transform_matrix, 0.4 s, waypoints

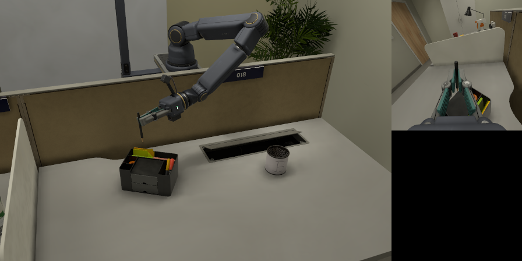R 479 -239 233, 33 -93 -14, -93 -29 -24, 6. Camera 1469 -409 812, -80 28 -53, 32 95 1
matrix: -0.184 -0.927 0.326 0.479 -0.208 -0.288 -0.935 -0.239 0.961 -0.240 -0.140 0.233; gripper: 0.006

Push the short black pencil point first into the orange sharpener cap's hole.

matrix: 0.046 -0.877 0.479 0.471 -0.164 -0.480 -0.862 -0.259 0.985 -0.039 -0.166 0.214; gripper: 0.003
